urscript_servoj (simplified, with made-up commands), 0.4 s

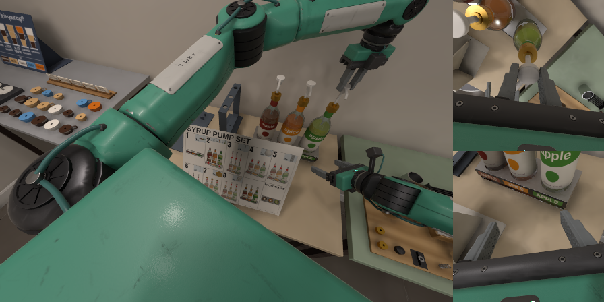R joints 92 47 -120 119 -153 25 -117, 567 -86 171, 49 61 -63, 78 -63 0, 90. L joints 102 3 -93 49 100 -95 90, 738 -4 373, 0 -1 -100, 69 -72 1, 28. Torso joints 625. Base. Head 35 54. Camera 115 40 686, 47 34 -81, 57 -82 0
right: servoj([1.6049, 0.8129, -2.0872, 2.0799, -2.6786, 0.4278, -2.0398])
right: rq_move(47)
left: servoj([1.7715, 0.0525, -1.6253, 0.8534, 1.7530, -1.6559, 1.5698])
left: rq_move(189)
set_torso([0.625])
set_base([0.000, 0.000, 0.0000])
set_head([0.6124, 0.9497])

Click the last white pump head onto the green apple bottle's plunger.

right: servoj([1.6057, 0.8116, -2.0881, 2.0779, -2.6768, 0.4264, -2.0402])
left: servoj([1.7634, 0.0528, -1.6279, 0.8547, 1.7478, -1.6501, 1.5701])
left: rq_move(255)
set_base([0.000, 0.000, 0.0002])
